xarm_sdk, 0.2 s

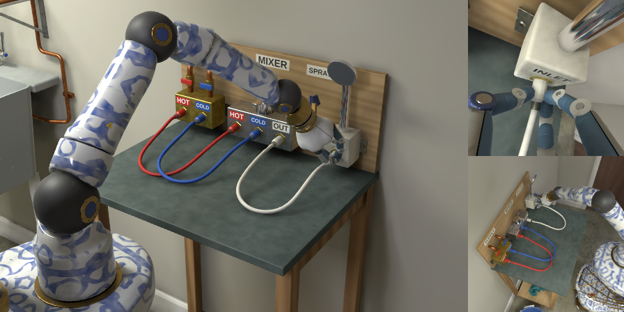R 709 -147 68, 62 -17 -77, -12 -98 12, 7, tips 0 -25 144, 6 1 147, -3 2 146. Base. Camera -476 -827 763, 68 57 -46, 64 -77 -1
arm.set_servo_cartesian([709.3, -146.6, 68.5, 170.9, -39.0, -1.4])
arm.set_gripper_position(41)
arm.move_thumb(0.0, -24.9, 144.1)
arm.move_index(5.8, 0.8, 147.2)
arm.move_middle(-3.0, 1.9, 145.6)
base.move(0.0, 0.0, 0.0)

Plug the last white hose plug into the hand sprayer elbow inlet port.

arm.set_servo_cartesian([720.6, -146.5, 66.0, 170.8, -39.5, -1.6])
arm.set_gripper_position(268)
arm.move_thumb(0.0, 7.1, 125.8)
arm.move_index(-36.5, -21.6, 97.4)
arm.move_middle(36.2, -20.8, 99.6)
